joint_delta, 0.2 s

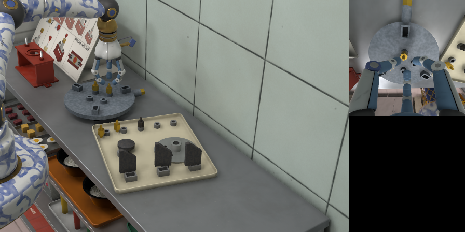R joints -52 63 -68 75 59 78 117, 596 178 107, 0 1 -100, -66 -75 -1, 30, tips 0 -23 146, 20 11 147, -19 12 147. Torso joints 528. Base. Camera -469 -1195 1040, 60 60 -53, 72 -69 4

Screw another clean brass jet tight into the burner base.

R498456518560461471236500t500500500i500500500m500500500 T499
